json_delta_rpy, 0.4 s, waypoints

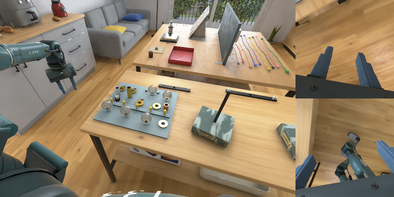R 330 -441 371, -1 -1 -100, -78 -62 1, 110. L 418 649 136, 0 0 -100, -89 45 0, 42. Base. Head 28 42. Camera 104 39 583, 66 35 -67, 47 -88 0

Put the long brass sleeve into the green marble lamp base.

{"right": {"position": {"x": -0.4, "y": 0.0, "z": 0.1}}, "left": {"position": {"x": -0.1, "y": 0.1, "z": 0.5}, "rotation": {"roll": 0.0, "pitch": -0.1, "yaw": 0.0}}, "base": {"forward": 55.6, "left": -64.3, "turn_left": -4.5}}
